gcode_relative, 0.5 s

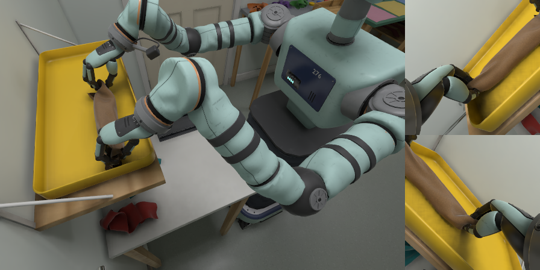R 669 -124 366, 25 2 -97, 97 8 25, 1, tips 14 34 103, 18 48 105, 3 49 105. L 669 90 365, 25 -1 -97, -97 6 -25, 0, tips 13 -36 102, 18 -48 104, 3 -48 104. Base. Camera 613 335 709, -26 -53 -80, -91 41 3

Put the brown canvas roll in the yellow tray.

T1 G91 G1 X-9.5 Y0.1 Z-5.4 A-0.2 B4.6 C0.0 S0.2
T2 G91 G1 X-9.4 Y-0.7 Z-5.5 A0.1 B4.5 C-0.3 S0.5
